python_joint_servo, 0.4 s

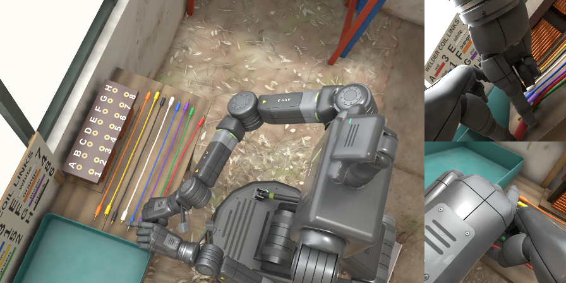R joints 57 -2 -80 84 22 -65 82, 442 210 21, -8 36 -93, 98 21 0, 0, tips 15 37 124, 16 55 126, 7 44 68, -10 40 60, -21 40 55. L joints -12 12 -2 121 -8 -22 5, 470 242 56, 73 13 -67, -68 20 -71, 72, tips 15 12 123, 15 -105 123, 6 -44 74, -10 -40 66, -22 -39 60. Torso joints 257. Base. Camera 341 439 1509, 1 -35 -94, -94 -32 10
right.servo_j([1.001, -0.029, -1.403, 1.469, 0.384, -1.127, 1.424])
right.gripper.move(0.000)
right.move_thumb(0.015, 0.037, 0.124)
right.move_index(0.016, 0.055, 0.126)
right.move_middle(0.007, 0.044, 0.068)
right.move_ring(-0.010, 0.040, 0.060)
right.move_little(-0.021, 0.040, 0.055)
left.servo_j([-0.205, 0.201, -0.034, 2.118, -0.139, -0.383, 0.079])
left.gripper.move(0.072)
left.move_thumb(0.015, 0.012, 0.123)
left.move_index(0.015, -0.105, 0.123)
left.move_middle(0.006, -0.044, 0.074)
left.move_ring(-0.010, -0.040, 0.066)
left.move_little(-0.022, -0.039, 0.060)
torso.move(0.257)
base.move(0.000, 0.000, 0.000)

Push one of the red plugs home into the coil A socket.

right.servo_j([1.041, -0.009, -1.393, 1.529, 0.412, -1.171, 1.384])
right.move_thumb(0.017, 0.048, 0.121)
right.move_index(0.019, 0.042, 0.121)
right.move_middle(0.007, 0.044, 0.064)
right.move_ring(-0.010, 0.042, 0.057)
right.move_little(-0.021, 0.041, 0.052)
left.servo_j([-0.194, 0.217, -0.035, 2.179, -0.123, -0.454, 0.080])
left.gripper.move(0.075)
left.move_thumb(0.018, 0.016, 0.122)
left.move_index(0.015, -0.106, 0.124)
left.move_little(-0.021, -0.039, 0.059)
